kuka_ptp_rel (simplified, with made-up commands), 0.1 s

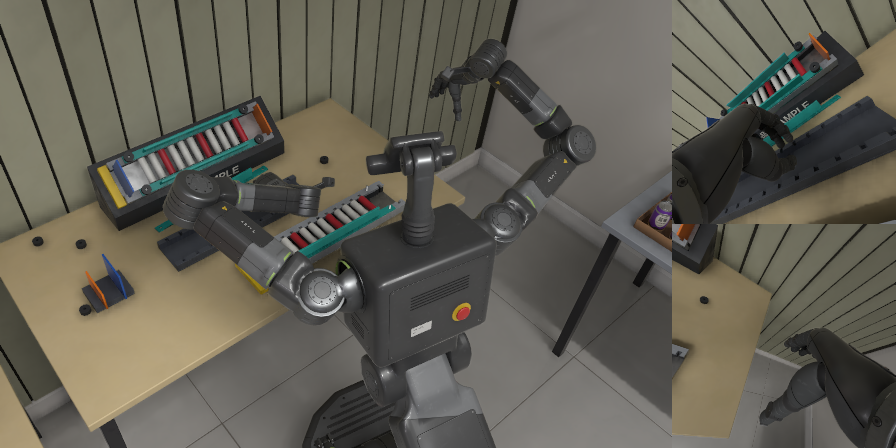R joints 120 71 -71 105 -94 94 -147, 473 -368 267, 0 0 -100, 100 0 0, 96, tips 15 -12 123, 21 106 124, 4 106 125, -13 107 122, -28 104 102. L joints 124 33 -122 129 37 -89 120, 520 145 85, 42 12 -90, -87 -23 -44, 18, tips 15 -31 124, 24 -63 125, 6 -63 125, -10 -40 66, -22 -39 59. Torso joints 186. Base. Camera -657 584 1260, 61 -34 -71, -46 -89 3

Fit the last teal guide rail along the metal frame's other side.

R: PTP_REL {A1 0.25, A2 0.03, A3 -0.29, A4 0.02, A5 0.07, A6 -0.08, A7 0.02}
L: PTP_REL {A1 -1.57, A2 1.60, A3 -0.50, A4 -2.52, A5 -3.73, A6 1.38, A7 -1.42}
L: GRIP(17.9)
